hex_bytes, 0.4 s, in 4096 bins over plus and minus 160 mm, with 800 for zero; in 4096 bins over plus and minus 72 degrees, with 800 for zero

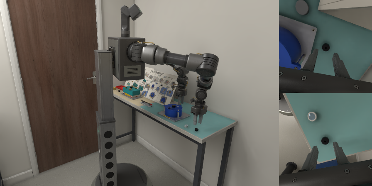R 407 573 1144, -1 100 0, 85 1 53, 39. L 372 574 1523, 0 100 0, 74 0 67, 39. Base. Camera 639, 0 30 95, 100 -1 0

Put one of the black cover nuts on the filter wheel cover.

800800800800800800A45811804904800800800A63800800800
